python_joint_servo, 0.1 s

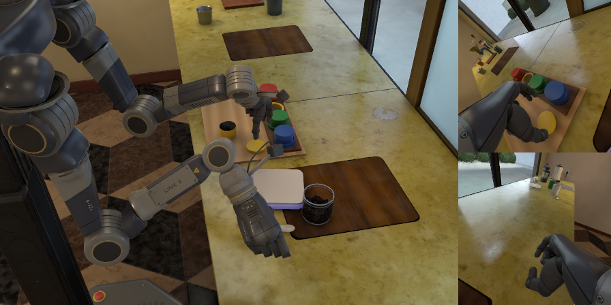R joints 16 15 -22 104 -31 -94 90, 501 -298 98, 41 5 -91, 9 -100 -1, 12, tips 17 28 106, 18 66 108, 6 43 75, -10 40 66, -21 39 59. L joints -22 34 0 78 -38 -103 70, 543 143 86, 0 0 -100, -50 -87 0, 72, tips 15 -3 124, 24 -90 126, 6 -90 125, -10 -40 66, -21 -39 59. Torso joints 703. Base. Camera 332 -929 887, 8 77 -63, 99 -14 -5
right.servo_j([0.285, 0.256, -0.386, 1.809, -0.550, -1.633, 1.579])
right.gripper.move(0.012)
right.move_thumb(0.017, 0.028, 0.106)
right.move_index(0.018, 0.066, 0.108)
right.move_middle(0.006, 0.043, 0.075)
right.move_ring(-0.010, 0.040, 0.066)
right.move_little(-0.021, 0.039, 0.059)
left.servo_j([-0.390, 0.587, 0.008, 1.369, -0.664, -1.790, 1.230])
left.gripper.move(0.072)
left.move_thumb(0.015, -0.003, 0.124)
left.move_index(0.024, -0.090, 0.126)
left.move_middle(0.006, -0.090, 0.125)
left.move_ring(-0.010, -0.040, 0.066)
left.move_little(-0.021, -0.039, 0.059)
torso.move(0.703)
base.move(0.000, 0.000, 0.000)

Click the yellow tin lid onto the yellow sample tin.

right.move_index(0.018, 0.065, 0.108)
left.servo_j([-0.410, 0.541, 0.015, 1.360, -0.671, -1.786, 1.310])
left.move_thumb(0.015, -0.004, 0.124)
left.move_index(0.024, -0.089, 0.126)
left.move_middle(0.006, -0.089, 0.125)
left.move_ring(-0.010, -0.040, 0.065)
left.move_little(-0.022, -0.039, 0.059)
